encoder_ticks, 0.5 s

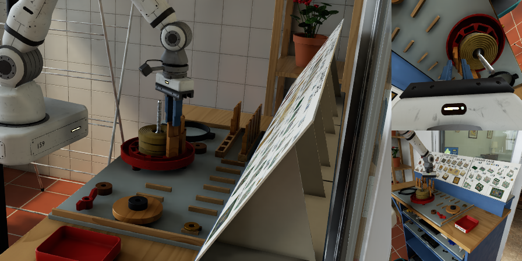R joints -12 20 117 0 43 -50, 506 97 162, 1 0 -100, -89 46 0, 22. Torso joints 549. Base. Camera 1111 -1098 604, -39 86 -33, 90 43 6
1908,2280,3376,2047,2533,1477,22,549,0,0,2048

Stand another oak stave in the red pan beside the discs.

1820,2241,3259,2046,2687,1483,30,549,0,0,2048
